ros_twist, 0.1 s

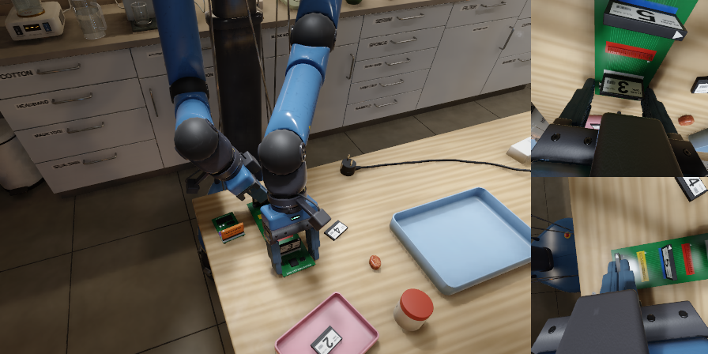R 475 -167 899, 1 53 -85, 100 -2 0, 5. L 641 -167 879, 34 0 -94, 2 100 0, 69. Camera 942 -363 1445, -65 29 -70, 41 91 0

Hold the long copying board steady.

right_twist: {linear: {x: -0.001, y: 0.002, z: -0.024}, angular: {x: 0.00, y: 0.00, z: 0.00}}
right_gripper: {position: 0.000}
left_twist: {linear: {x: 0.000, y: 0.000, z: 0.000}, angular: {x: 0.00, y: 0.00, z: 0.00}}
left_gripper: {position: 0.058}
